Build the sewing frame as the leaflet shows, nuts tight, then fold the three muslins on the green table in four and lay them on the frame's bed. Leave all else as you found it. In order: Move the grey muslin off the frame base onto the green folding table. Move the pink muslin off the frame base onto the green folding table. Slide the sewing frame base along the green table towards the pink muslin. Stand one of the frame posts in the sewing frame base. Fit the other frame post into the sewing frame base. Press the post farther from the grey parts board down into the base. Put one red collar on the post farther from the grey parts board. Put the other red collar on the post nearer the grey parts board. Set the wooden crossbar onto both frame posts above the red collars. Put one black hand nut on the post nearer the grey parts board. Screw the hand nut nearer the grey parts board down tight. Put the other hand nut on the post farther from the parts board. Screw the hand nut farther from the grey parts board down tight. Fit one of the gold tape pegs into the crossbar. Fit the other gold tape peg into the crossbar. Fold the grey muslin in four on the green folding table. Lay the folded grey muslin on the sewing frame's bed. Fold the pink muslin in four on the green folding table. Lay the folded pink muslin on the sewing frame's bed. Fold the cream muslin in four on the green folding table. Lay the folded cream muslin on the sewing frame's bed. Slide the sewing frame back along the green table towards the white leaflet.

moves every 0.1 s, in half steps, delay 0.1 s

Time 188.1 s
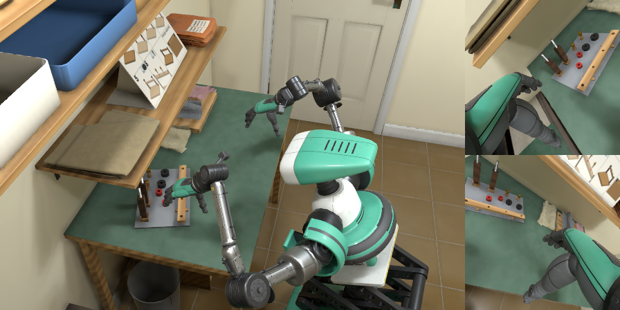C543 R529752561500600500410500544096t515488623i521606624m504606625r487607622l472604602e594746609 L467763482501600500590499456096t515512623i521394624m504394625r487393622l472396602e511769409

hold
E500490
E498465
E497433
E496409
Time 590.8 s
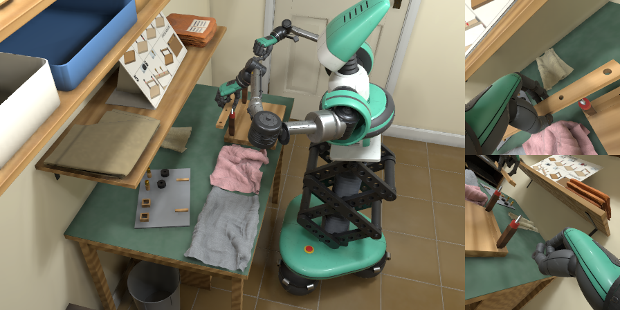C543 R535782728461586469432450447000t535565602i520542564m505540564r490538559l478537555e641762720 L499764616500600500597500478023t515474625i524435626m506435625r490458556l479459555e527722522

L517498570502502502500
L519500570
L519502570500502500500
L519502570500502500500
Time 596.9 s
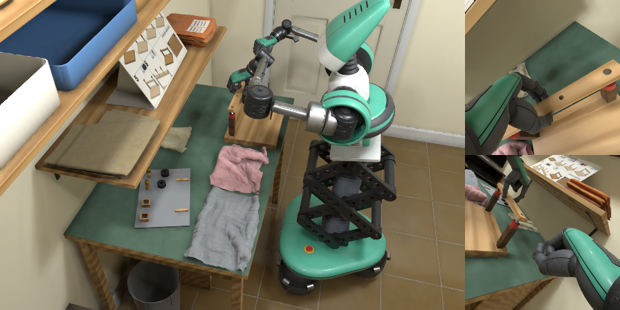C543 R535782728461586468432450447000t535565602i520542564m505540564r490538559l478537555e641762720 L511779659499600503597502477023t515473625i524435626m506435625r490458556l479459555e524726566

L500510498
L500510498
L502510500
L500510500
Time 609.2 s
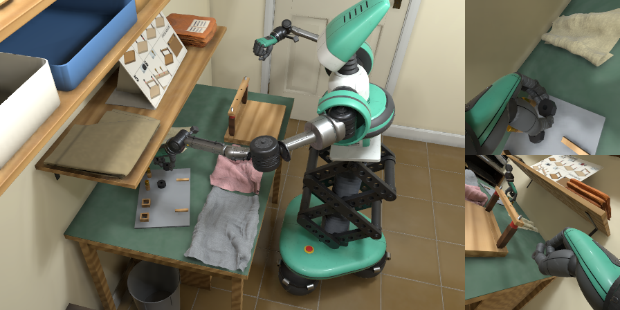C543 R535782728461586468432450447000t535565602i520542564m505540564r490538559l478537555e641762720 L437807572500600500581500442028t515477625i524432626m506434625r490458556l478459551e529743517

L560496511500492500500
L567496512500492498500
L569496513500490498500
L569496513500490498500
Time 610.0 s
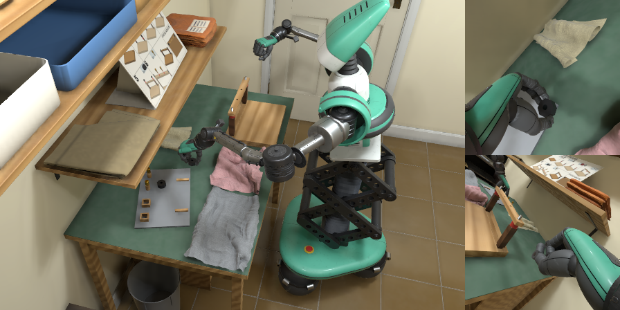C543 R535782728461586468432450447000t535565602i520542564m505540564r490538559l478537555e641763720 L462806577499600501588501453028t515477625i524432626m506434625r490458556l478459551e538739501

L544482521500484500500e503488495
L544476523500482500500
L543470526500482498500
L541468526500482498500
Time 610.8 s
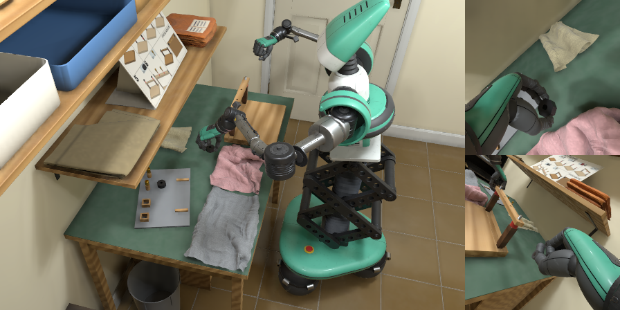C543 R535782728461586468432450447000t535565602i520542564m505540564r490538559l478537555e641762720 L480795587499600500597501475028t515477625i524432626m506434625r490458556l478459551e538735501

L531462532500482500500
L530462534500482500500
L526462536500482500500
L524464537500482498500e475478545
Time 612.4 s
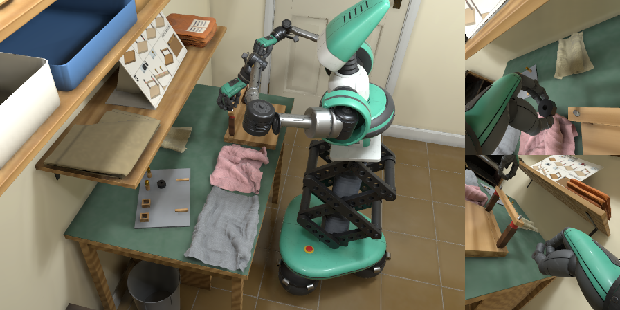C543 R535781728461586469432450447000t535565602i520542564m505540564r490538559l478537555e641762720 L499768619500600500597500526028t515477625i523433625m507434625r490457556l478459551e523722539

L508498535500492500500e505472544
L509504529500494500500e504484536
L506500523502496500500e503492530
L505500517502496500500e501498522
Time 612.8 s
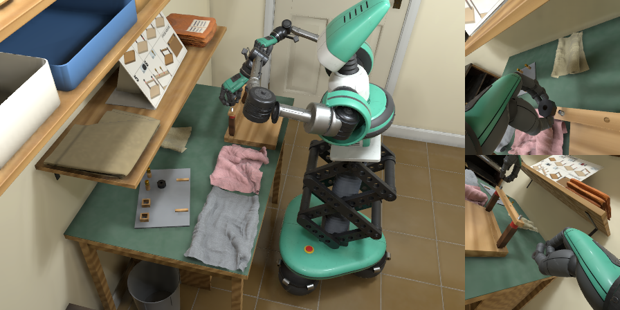C543 R535782728461586468432450447000t535565602i520542564m505540564r490538559l478537555e641762720 L502768627500600500595500532028t515477625i523433625m507434625r490457556l478459551e523716549

Le500502512
hold
hold
Li499508498m499503499
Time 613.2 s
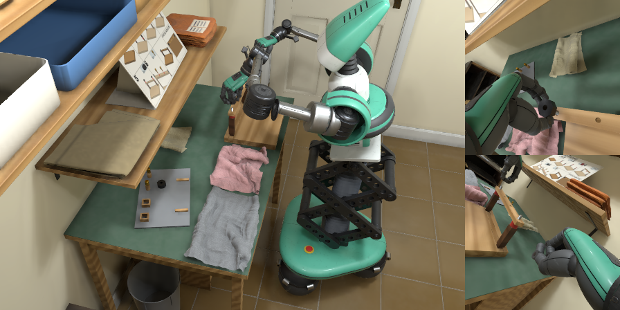C543 R535782728461586468432450447000t535565602i520542564m505540564r490538559l478537555e641763720 L502768629500600500594500534028t515477625i523433625m507434625r490457556l478459551e524716551

hold
L500504500498500500500
L500508500
L500512500
L502514498500500498500
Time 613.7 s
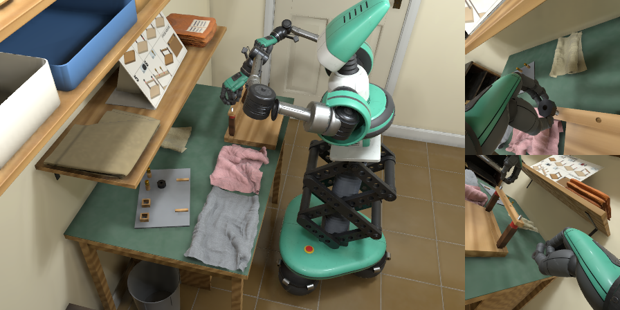C543 R535782728461586468432450447000t535565602i520542564m505540564r490538559l478537555e641763720 L502769629500600500594500534028t515477625i523433625m506434625r490457556l478459551e524716552

L502514498498500498500
L500514498498500498500
L500512500498500498500
L500510500
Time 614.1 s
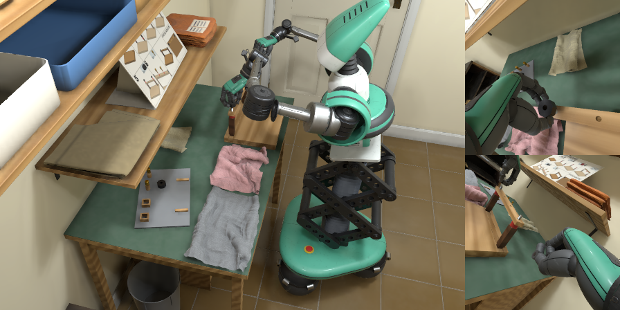C543 R535782728461586469432450447000t535565602i520542564m505540564r490538559l478537555e641763720 L502772629501600498594500534028t515477625i523433625m506434625r490457556l478459551e523718552

hold
L500502498
hold
hold
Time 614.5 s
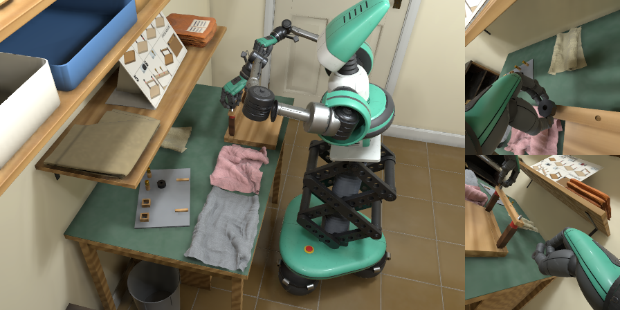C543 R535782728461586468432450447000t535565602i520542564m505540564r490538559l478537555e641763720 L502773629501600498594499534028t515477625i523433625m506434625r490457556l478459551e523718552

L502500500
L502502500
L500506500t500487497
L500506500
L500506500
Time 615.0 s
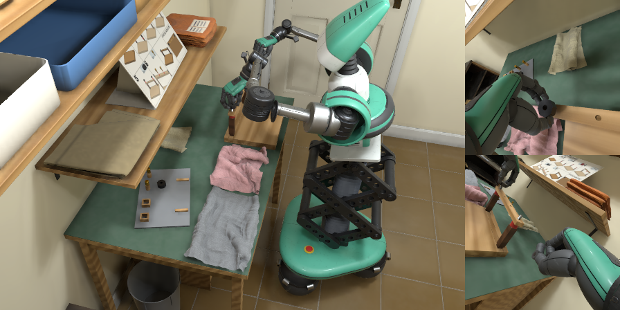C543 R535782728461586468432450447000t535565602i520542564m505540564r490538559l478537555e641763720 L502774629501600498594499534028t515477625i523433625m506434625r490457556l478459551e523719552

L502506500
L502506500
L500504500
hold
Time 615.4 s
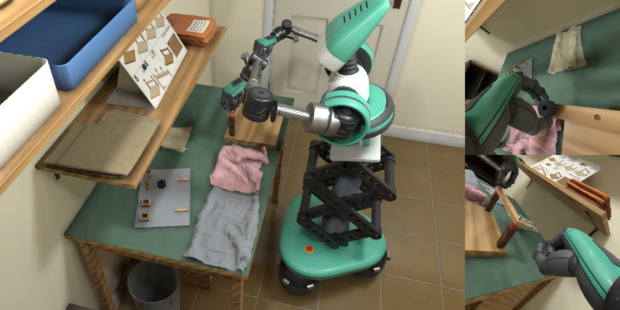C543 R535782728461586468432450447000t535565602i520542564m505540564r490538559l478537555e641763720 L502775629501600498594499534028t514477625i523433625m506434625r490457556l478459551e523719552

hold
hold
L502502500t503488498
L502506500
hold
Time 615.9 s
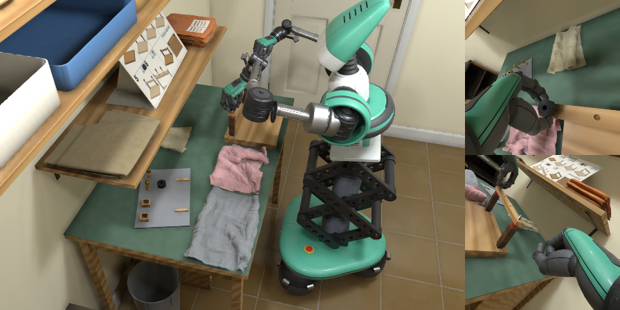C543 R535782728461586468432450447000t535565602i520542564m505540564r490538559l478537555e641763720 L502776629501600498594499534028t514477625i523433625m506434625r490457556l478459551e523720553

hold
hold
L500502498
L500506498
hold
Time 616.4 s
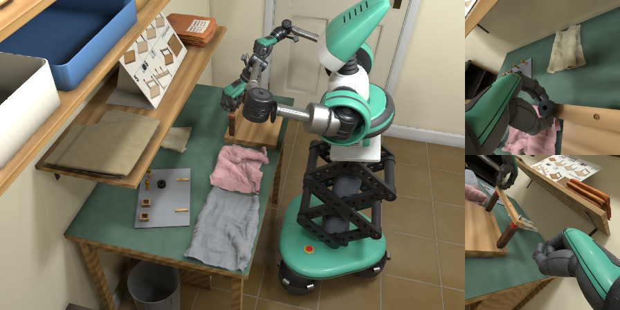C543 R535782728461586468432450447000t535565602i520542564m505540564r490538559l478537555e641763720 L502777629501600498594499534028t515477625i523433625m506434625r490457556l478459551e523720553

L500502500
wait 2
L500502500500516500500
L500502500500532500500
L500502500500538500500e501492467
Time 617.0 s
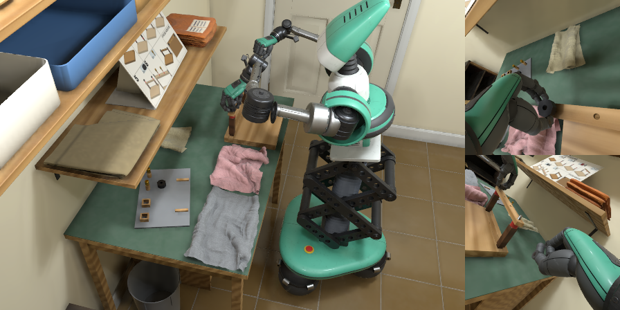C543 R535782728461586468432450447000t535565602i520542564m505540564r490538559l478537555e641763720 L502777629501600498595500531028t515477625i523433625m506434625r490457556l478459551e523720552

L500502500500538500500t500487497
L500502500500540500500
L502502500500540498500
L502502498500540498500
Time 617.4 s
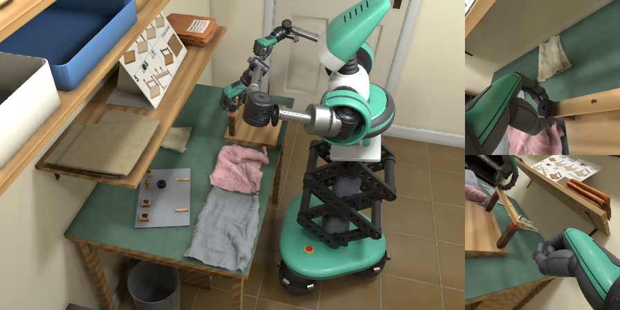C543 R535782728461586468432450447000t535565602i520542564m505540564r490538559l478537555e641762720 L502777629500600498600500504028t515477625i523433625m506434625r490457556l478459551e523719545

L500502498500540500500
L500502500500540500500
L500502500500538500500e505500465
L500502500500538500500
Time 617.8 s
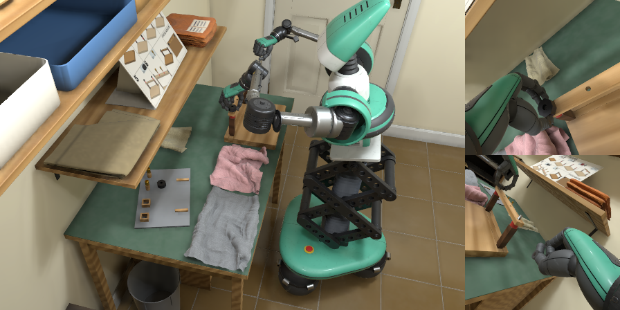C543 R535782728461586468432450447000t535565602i520542564m505540564r490538559l478537555e641762720 L502777629500600497597499476028t515477625i523432625m506434625r490457556l478459551e523721538

L500502500500540500500
L500502500500540500500
L502502500500540500500
L502502500500538500500
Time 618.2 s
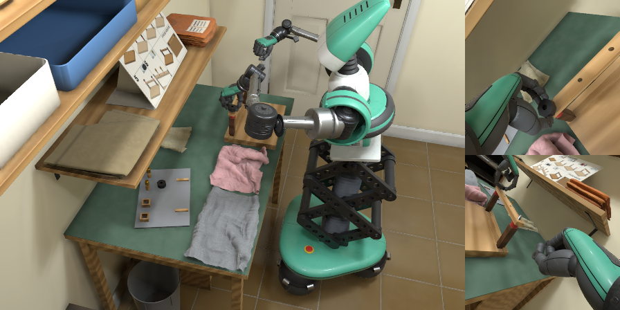C543 R535782728461586468432450447000t535565602i520542564m505540564r490538559l478537555e641762720 L502777629499600497587499451028t515477625i523433625m506434625r490457556l478459551e524721531

L500502500500538500500
L500502500500540500500
L500502500500540498500e505504481
L500502498500538498500
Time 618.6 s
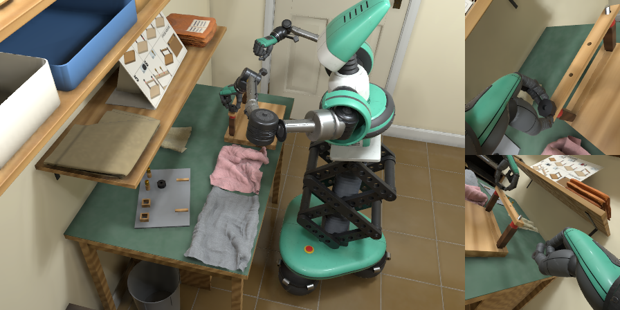C543 R535782728461586468432450447000t535565602i520542564m505540564r490538559l478537555e641762720 L502777629498600497570500429028t515477625i523433625m506434625r490457556l478459551e525724526

L500502498500538500500
L500502500500540500500
L500502500500540500500
L500502500500538500500
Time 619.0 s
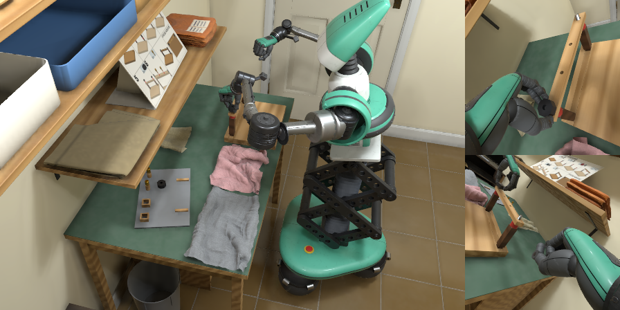C543 R535782728461586468432450447000t535565602i520542564m505540564r490538559l478537555e641762720 L502777629498600498548499412028t515477625i523433625m506434625r490457556l478459551e526725523

L500502500500538498500
L500502498500538498500
L500502500500540500500
L500504500500540500500e497512507
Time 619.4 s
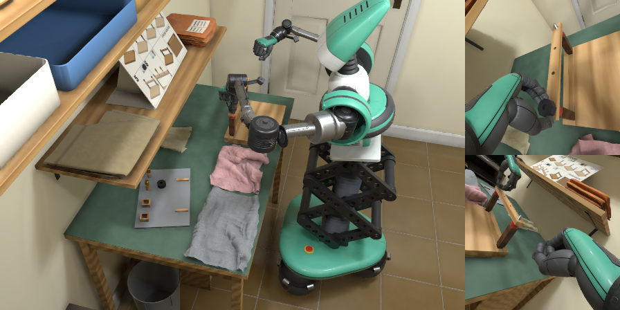C543 R535782728461586468432450447000t535565602i520542564m505540564r490538559l478537555e641762720 L502777629498600499522499403028t515477625i523432625m506434625r490457556l478459551e526728523

L500504500500540500500
L500502498500538498500
L500504498500538498500
L500504500498540500500
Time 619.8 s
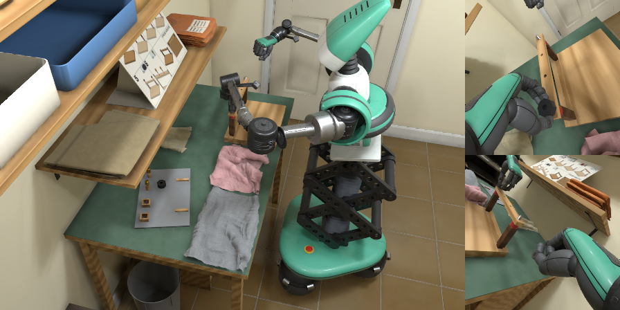C543 R535782728461586469432450447000t535565602i520542564m505540564r490538559l478537555e641762720 L502777629497600500495500400028t515477625i523432625m506434625r490457556l478459551e525731525

L500502500498540500500t499488497
L500504500498540500500
L500504500500536498500
L500502498500524498500
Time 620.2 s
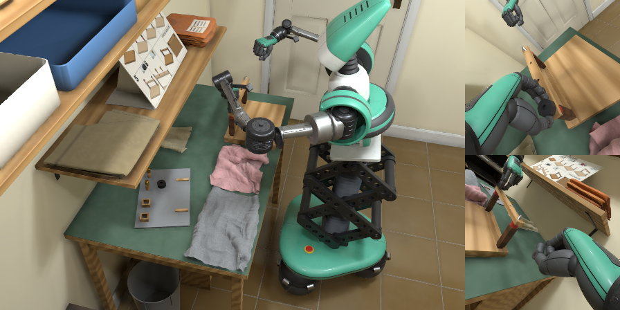C543 R535782728461586469432450447000t535565602i520542564m505540564r490538559l478537555e641762720 L502777629497600500467499405028t514477624i523433625m506434625r490457556l478459551e523734529

hold
hold
hold
Lt501494499i500504499m500502499
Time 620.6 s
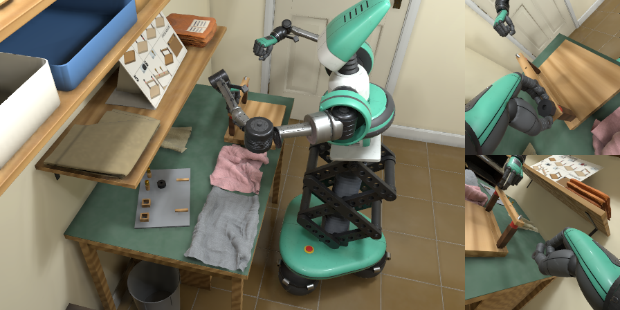C543 R535782728461586468432450447000t535565602i520542564m505540564r490538559l478537555e641762720 L502777629498600501458500409028t514477624i523433625m506434625r490457556l478459551e523735531

Lt501500500i500501500m500501500
Lt500501500i500499500m500499500
L500502500t500501500i500498500m500498500
Lt500502500i500497500m500497500
Lt500503500i500497500m500497500
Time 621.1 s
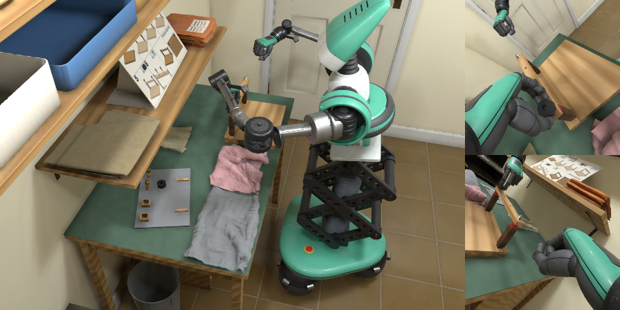C543 R535782728461586468432450447000t535565602i520542564m505540564r490538559l478537555e641762720 L502777629498600501458500409032t514479624i524431625m506433625r490457556l478459551e523735531

Lt500508500i500492500m500490500r500501504l500500502
Lt501506500i500492500m500490500l500501503
Lr500502507l501502506
Li500497500r500501504l500501504
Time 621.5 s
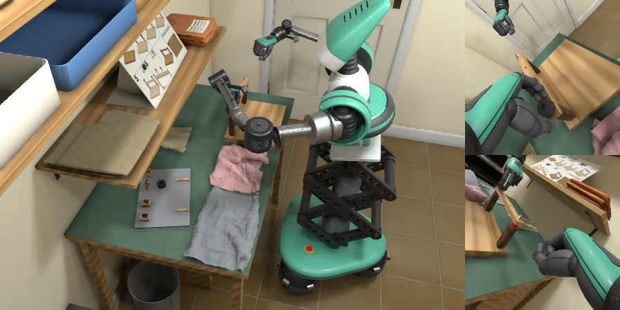C543 R535782728461586468432450447000t535565602i520542564m505540564r490538559l478537555e641762720 L502778629498600501458500409046t514485624i524424625m506424625r490458558l478459552e523735531

hold
Lr500500502l500500502
hold
Lr500500502
Lr500500502l501500502
hold
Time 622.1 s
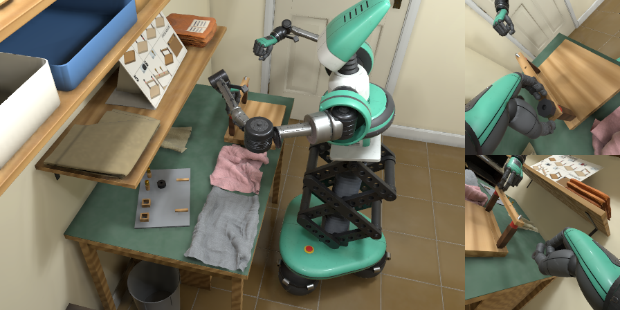C543 R535782728461586468432450447000t535565602i520542564m505540564r490538559l478537555e641762720 L502778629498600501458500409050t515486624i524421625m506421625r490459565l479461559e523735531

hold
L500498500500484498500e502488489
L498496500499466496500
L498496500501452496500
L500498500502444498500
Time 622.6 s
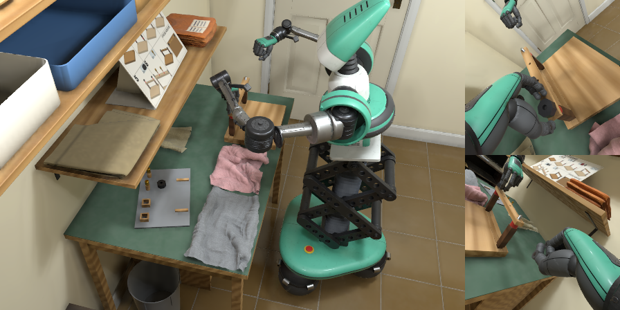C543 R535782728461586468432450447000t535565602i520542564m505540564r490538559l478537555e641762720 L502777630500600500472500404050t515486624i524421625m506421625r490459566l479460559e523733530

L502498498502438500500
L502498500500434500500e510466474
L502498500500428500500
L502498500502424500500
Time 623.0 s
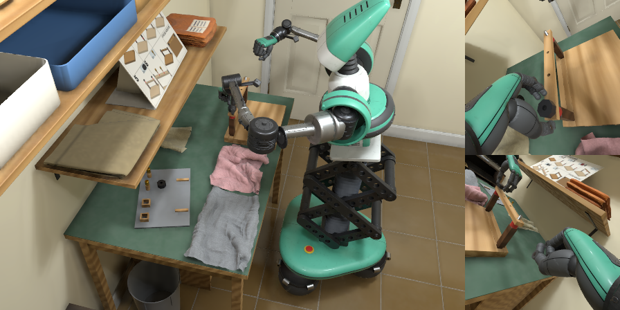C543 R535782728461586468432450447000t535565602i520542564m505540564r490538559l478537555e641762720 L502777629500600500517500401050t515486624i524421625m506421625r490459566l479460559e525729523

L502498500502420500500
L502500500500418500500e498468523
L500500502500418500500
L500498502500418500500
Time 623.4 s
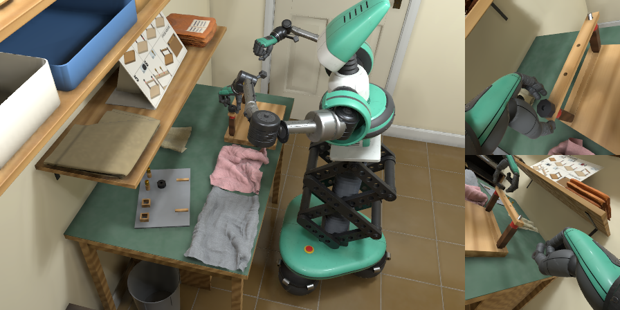C543 R535782728461586469432450447000t535565602i520542564m505540564r490538559l478537555e641762720 L502777629500600500567500426050t515486624i524421625m506421625r490459566l479460559e526722524

L500498500502418500500e490480554
L500498500500420500500
L500500498500424500500
L502502500500428500500e494488566
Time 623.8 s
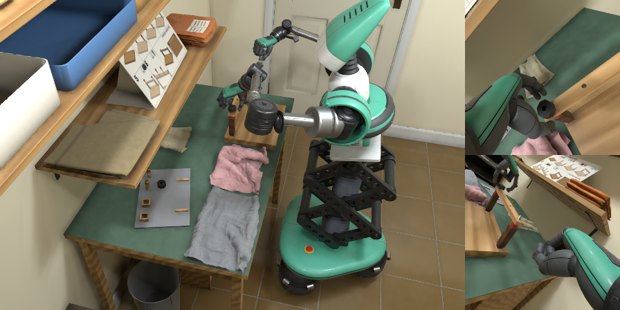C543 R535782728461586469432450447000t535565602i520542564m505540564r490538559l478537555e641762720 L502777629500600501596501474050t515486624i524421625m506421625r490459566l479460559e524718534

L500502500500434500500
L500500500498440498500
L502500500498448498500
L500500500500458500500
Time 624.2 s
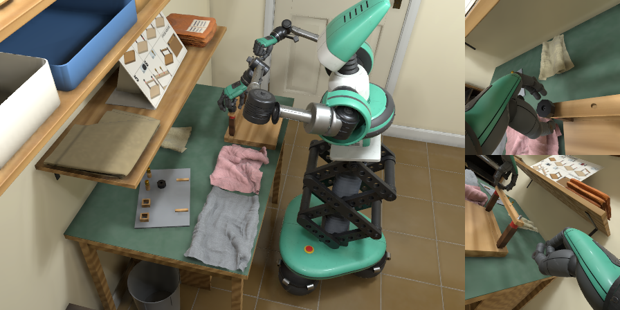C543 R535782728461586469432450447000t535565602i520542564m505540564r490538559l478537555e641762720 L502777629500600500598500519050t515486624i524421625m506421625r490459566l479460559e523717547

L500500500500474500500
hold
hold
hold
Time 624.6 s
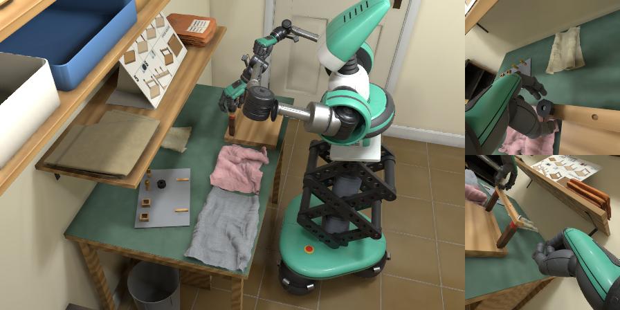C543 R535782728461586469432450447000t535565602i520542564m505540564r490538559l478537555e641762720 L502777629500600500594500534050t515486624i524421625m506421625r490459566l479460559e523718552

L500498500t500495500i500505500m500505500
hold
Lt500495500i500505500m500505500
Lt500496500i500505500m500505500
Lt500496500i500505500m500505500
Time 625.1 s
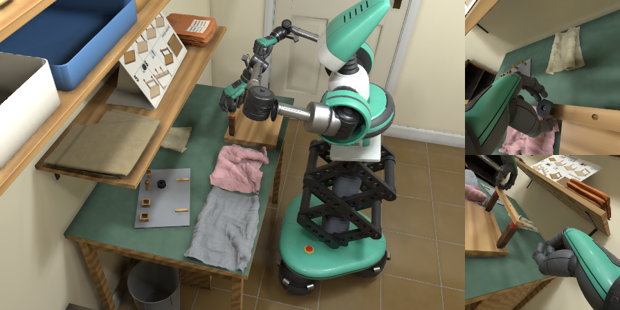C543 R535782728461586468432450447000t535565602i520542564m505540564r490538559l478537555e641762720 L502777629500600500594500534040t515481624i524426625m506426625r490459566l479460559e523718552

Lt500496500i500505500m500505500
Lt500496500i500505500m500505500
Lt500496500i500505500m500505500
Lt500501500i500505500m501500500
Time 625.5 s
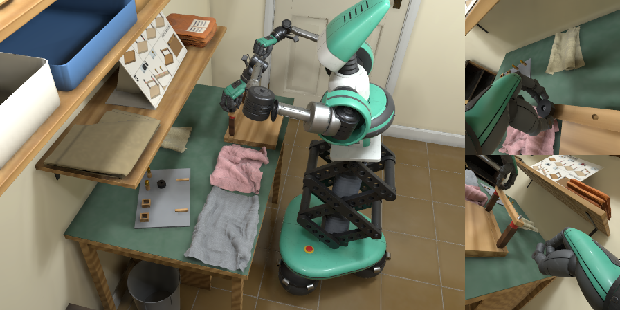C543 R535782728461586468432450447000t535565602i520542564m505540564r490538559l478537555e641762720 L502777629500600500594500534031t515478625i524432626m506431626r490459566l479460559e523718552

Lt500496499i500501499m500502499
Lt501491498i499502499m500503498r500500498l500500498
Lt501489498i499502499m500504499r500500497
Lt501492498m500503499l500500497
Lt500493499r500500497
